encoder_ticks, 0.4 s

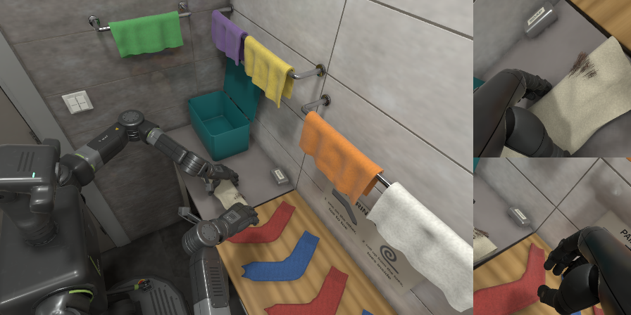R joints 103 48 -86 124 -133 65 -114, 516 -90 995, 32 13 -94, 88 33 35, 21, tips 15 29 124, 21 64 125, 4 65 125, -13 65 121, -28 67 109. L joints 95 41 -95 106 51 -72 72, 558 149 856, 1 3 -100, -100 0 -1, 96, tips 15 12 123, 21 -106 124, 4 -106 126, -12 -107 121, -28 -104 102. Torso joints 216. Base. Camera 310 -476 1755, 30 61 -73, 90 -44 0
3215,2592,1071,3462,539,2786,755,21,15,29,124,21,64,125,4,65,125,-13,65,121,-28,67,109,3128,2513,972,3251,2624,1226,2868,96,15,12,123,21,-106,124,4,-106,126,-12,-107,121,-28,-104,102,216,0,0,2048

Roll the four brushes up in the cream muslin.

3215,2592,1071,3462,539,2786,755,22,15,29,124,21,65,125,4,65,125,-13,65,122,-28,67,109,3127,2514,972,3247,2625,1228,2866,96,15,11,124,21,-105,125,4,-105,126,-12,-106,121,-28,-103,102,216,0,0,2048
